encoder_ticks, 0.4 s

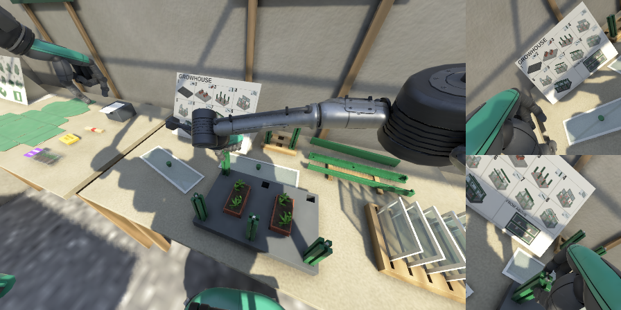R joints 106 5 -104 94 57 -86 109, 505 85 132, 8 1 -100, 96 -27 7, 5, tips 15 36 122, 15 66 125, 7 45 62, -11 43 56, -22 42 51. L joints 66 69 -21 87 82 -91 -11, 516 440 319, 1 0 -100, -94 34 -1, 19, tips 15 -23 124, 15 -70 125, 7 -44 74, -10 -40 66, -21 -39 59. Torso joints 238. Base. Head 7 37. Camera 138 10 493, 71 9 -69, 12 -99 -2
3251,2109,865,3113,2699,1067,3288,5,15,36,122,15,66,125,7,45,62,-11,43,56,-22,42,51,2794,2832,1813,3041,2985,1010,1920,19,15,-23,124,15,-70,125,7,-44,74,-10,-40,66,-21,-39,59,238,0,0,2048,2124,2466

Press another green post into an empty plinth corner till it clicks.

3249,2111,867,3107,2708,1067,3275,0,21,73,102,24,22,101,7,45,63,-11,43,56,-22,42,51,2803,2826,1810,3036,2981,1005,1919,19,15,-23,124,15,-70,125,7,-44,74,-10,-40,66,-20,-39,59,236,0,0,2048,2124,2466
